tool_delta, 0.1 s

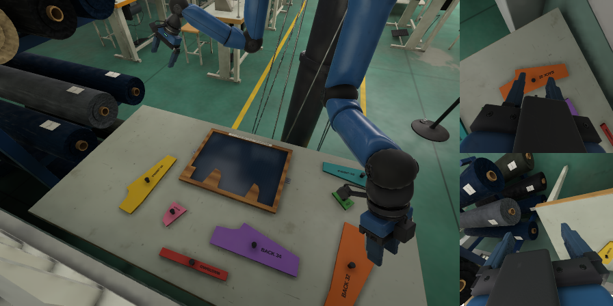R -310 439 947, -50 87 -2, 73 41 -54, 94. L 344 516 136, 22 88 -42, -88 0 -47, 42. Base. Camera 684, -1 76 65, 100 1 0

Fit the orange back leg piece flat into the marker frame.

R507510522500500500500 L488500523 B500500500
